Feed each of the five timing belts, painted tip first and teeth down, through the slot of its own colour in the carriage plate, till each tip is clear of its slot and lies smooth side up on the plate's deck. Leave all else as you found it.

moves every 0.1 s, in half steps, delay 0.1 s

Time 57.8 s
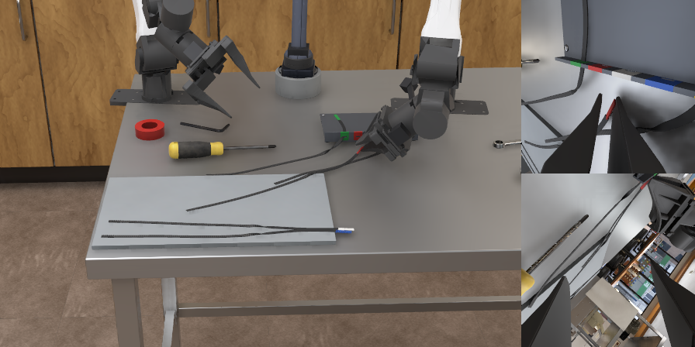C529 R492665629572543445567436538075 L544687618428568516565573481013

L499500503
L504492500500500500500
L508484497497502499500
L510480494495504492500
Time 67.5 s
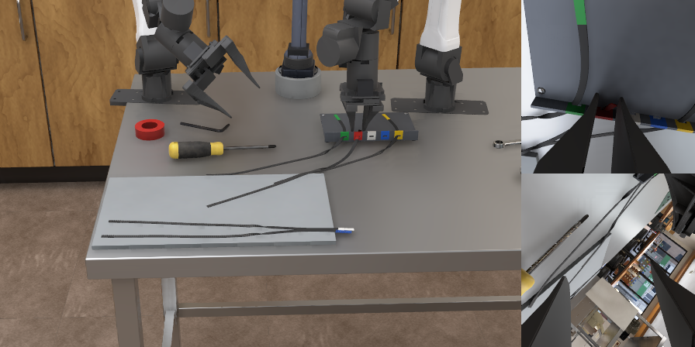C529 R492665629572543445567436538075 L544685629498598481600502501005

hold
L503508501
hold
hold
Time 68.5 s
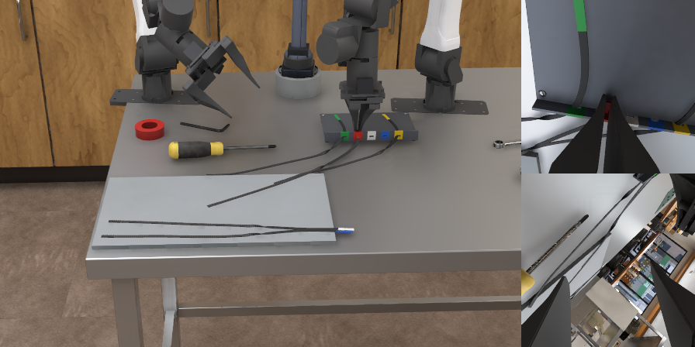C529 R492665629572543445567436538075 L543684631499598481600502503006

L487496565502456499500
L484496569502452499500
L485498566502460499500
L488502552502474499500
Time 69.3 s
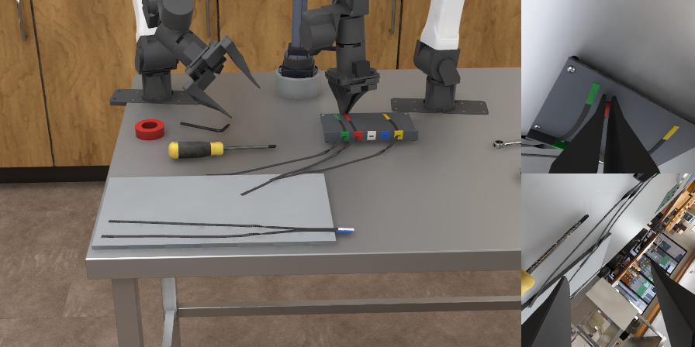C529 R492665629572543445567436538075 L538684649505599484593501537006

hold
hold
hold
hold
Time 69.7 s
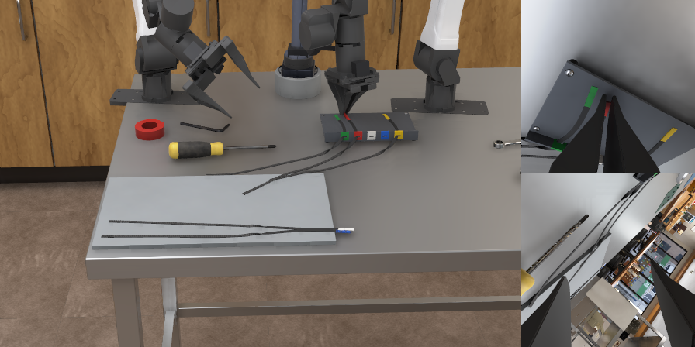C529 R492665629572543445567436538075 L538684649505598483593501537006

hold
L501500502500500500510
L501500502500500500509
hold
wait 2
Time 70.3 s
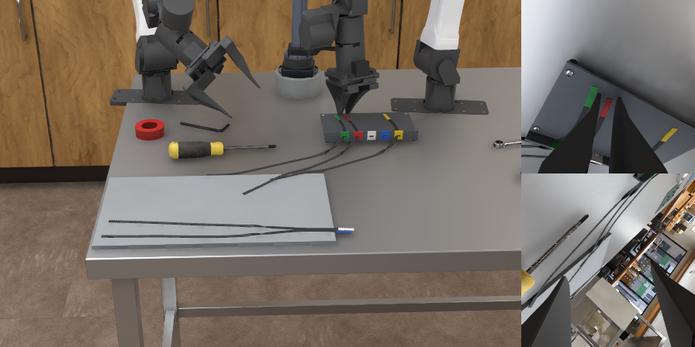C529 R492665629572543445567436538075 L538684649505598483593501537015

L502494499
L500488496
L500476481499504498500
L499466461497508495510
L498462433491522486500
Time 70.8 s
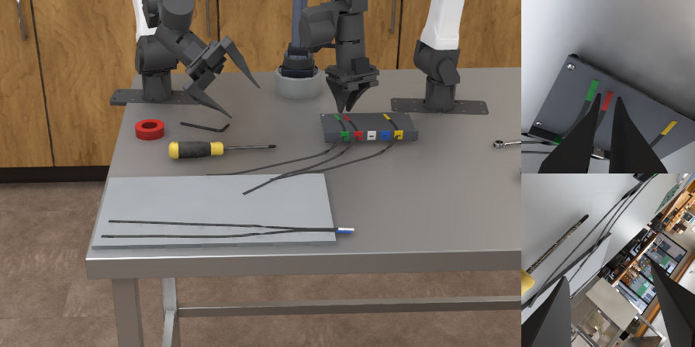C529 R492665629572543445567436538075 L539681648506598483593500536015

L501468415487538480500
L504478401483550473500
L505486395481556470500
L503490396479558466500
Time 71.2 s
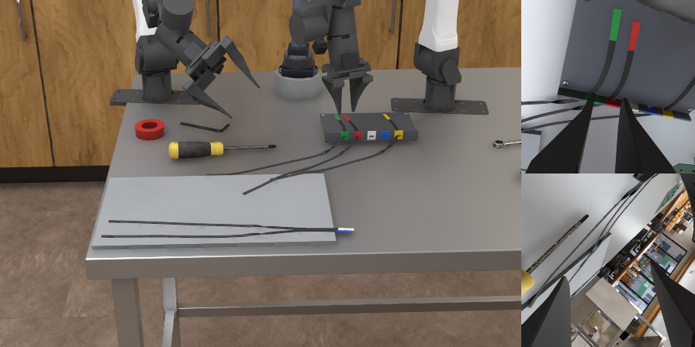C529 R492665628571543445567436537075 L539676629515594470599487508025

L502492397479560466500
L501494400480558468500
L500496398480558468500
L500500398479560466500
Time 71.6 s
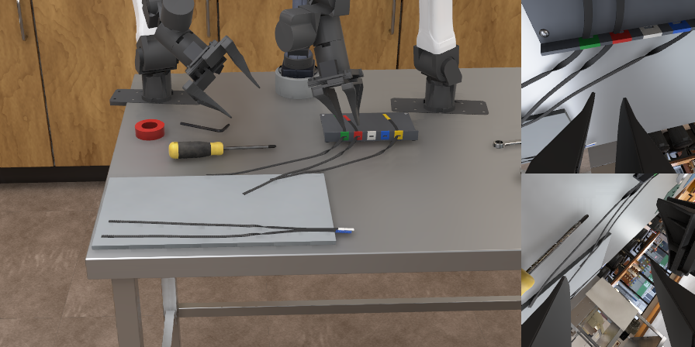C529 R492665629572543445567436538075 L539675610519585451590465473025

L501502400480560465500
L501504400480560465500
L501506400480560465500
L500508403480560465500
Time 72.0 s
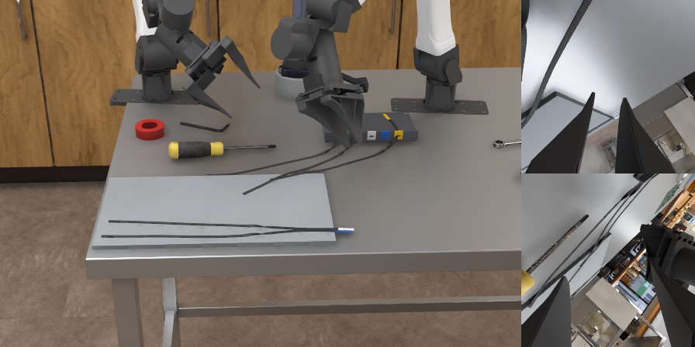C529 R492665629572543445567436538075 L539675592513574434564443449025

L499510404481560467500
L499512404480560465500
L497512405479560466500
L496516408479560466500
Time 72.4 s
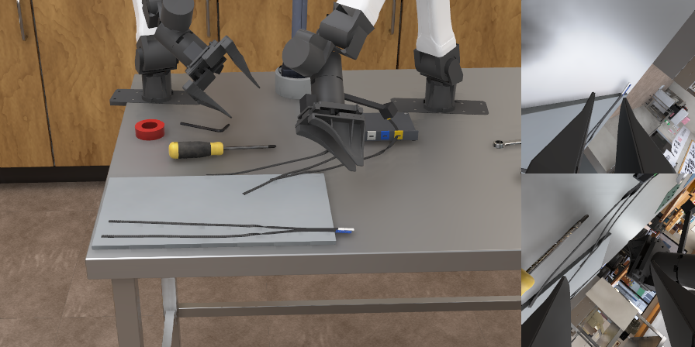C529 R492665629572543445567436538075 L538676574500563422527425439025

L496518408481558467500
L494522407484550470500
L492524408486540478500
L492524427491526486500
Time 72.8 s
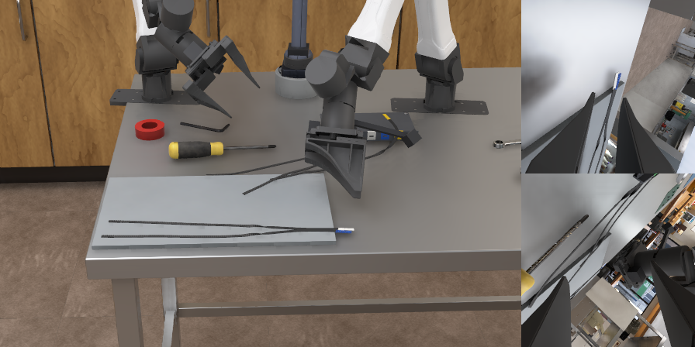C529 R492665629572543445567436538075 L537680557484555418493417445025

L495518447
L495508470
L498504482
hold
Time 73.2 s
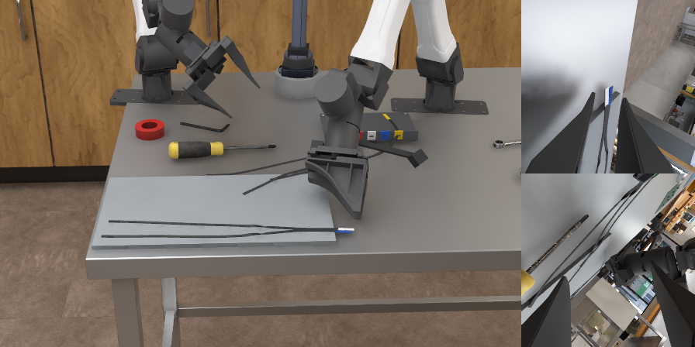C529 R492665628572543445567436538075 L536682550481554418488416447025

hold
L499502498
hold
L502504496499500498489
L501506494
L504508491
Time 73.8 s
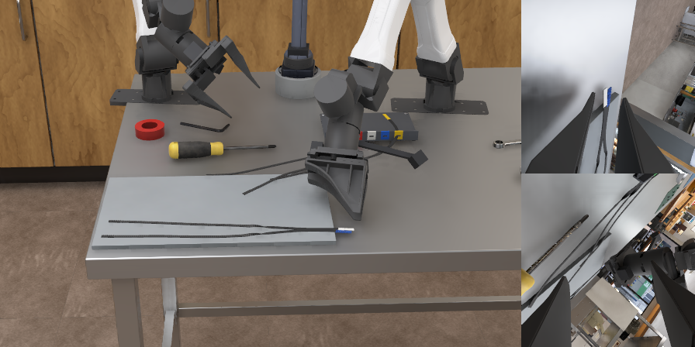C529 R492665629572543445567436538075 L537682549481554418487416448014

L501512490
L500514486499500498500
L498512485
L497510483
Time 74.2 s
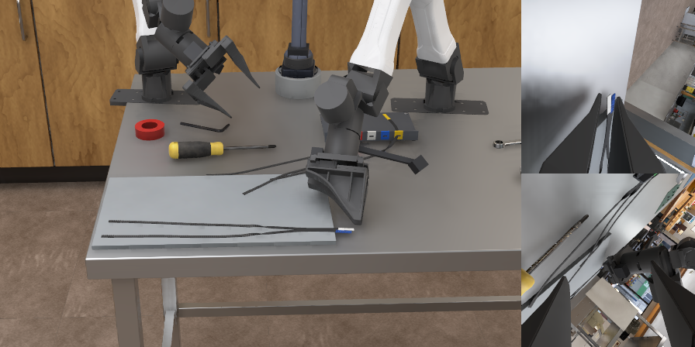C529 R492665629572543445567436538075 L537684548482554418487416448014

L496504482500500500500
L496500479
L496500482
L497502488
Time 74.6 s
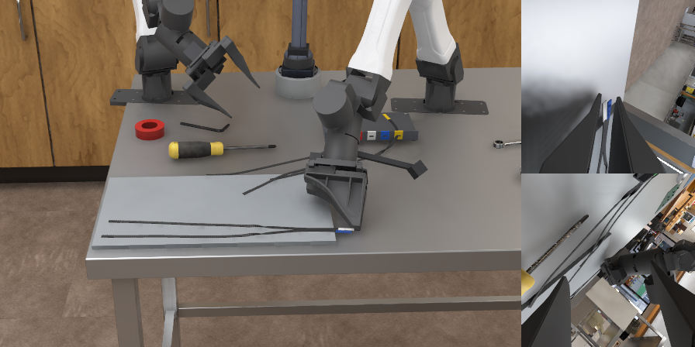C529 R492665629572543445567436538075 L536684544482553417487415448014

L499504491
L500504493
L500502493
hold
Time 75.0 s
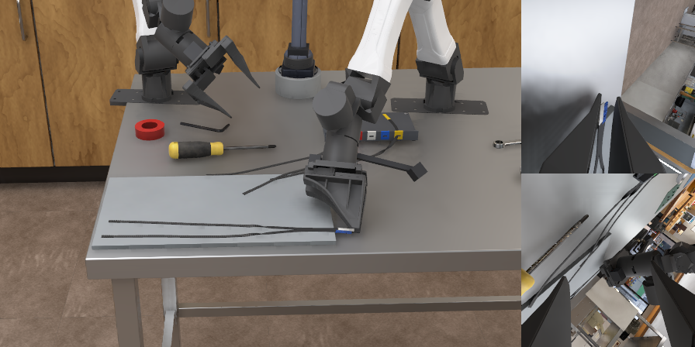C529 R492665629572543445567436538075 L536685543482554417487416448014

hold
L501504497502502499486
hold
hold
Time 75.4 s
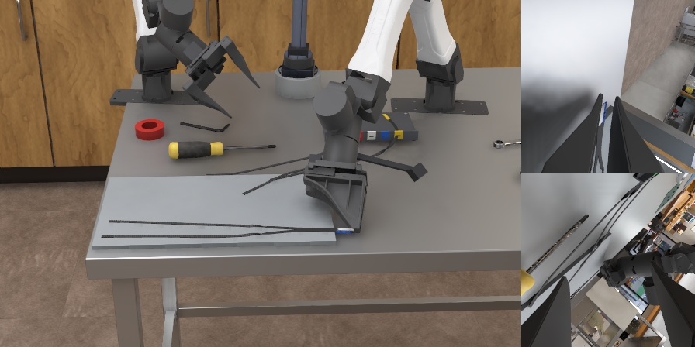C529 R492665629572543445567436538075 L536684543482554418487416448001

hold
hold
hold
hold
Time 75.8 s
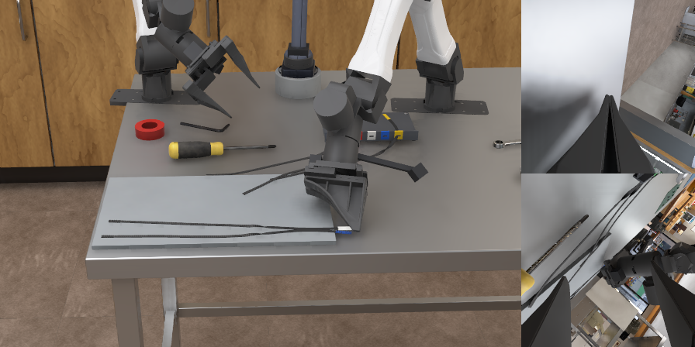C529 R492665629572543445567436538075 L536684543482554418487416448001

hold
L502494496
L510486496500498500500
L533480503500486500500
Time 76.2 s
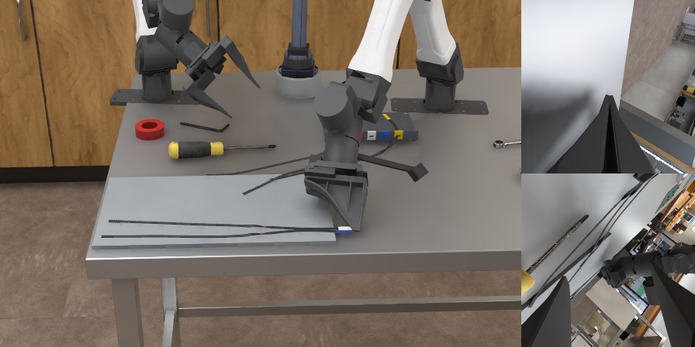C529 R492665629572543445567436538075 L536684543482554418487416447001

L559474510503472501500
L588474527506454501500
L606480544507440503500
L601490571508434502500
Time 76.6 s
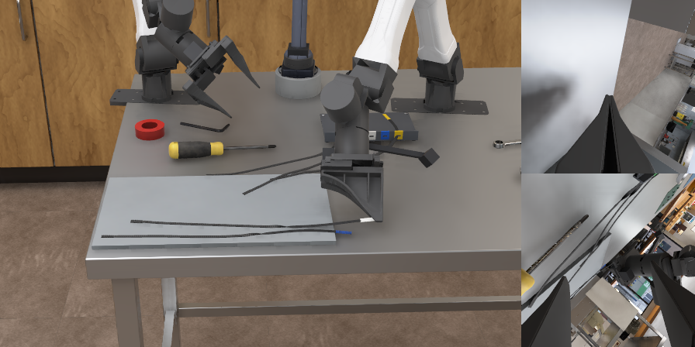C529 R492665629572543445567436538075 L550680547503557418502418443001

L586496592508432502500
L575498609509432504500
L559498616508432505500
L543500624508432505500
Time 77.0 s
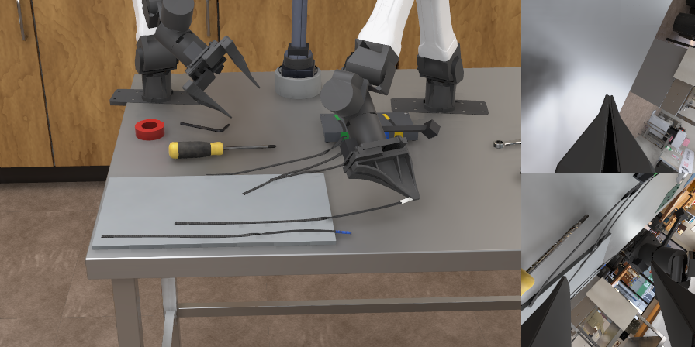C529 R492665629572543445567436538075 L564681566535563431529422444001

L529502626507432503500
L519500625505432504500
L512504627503432505500
L509506631503432505500
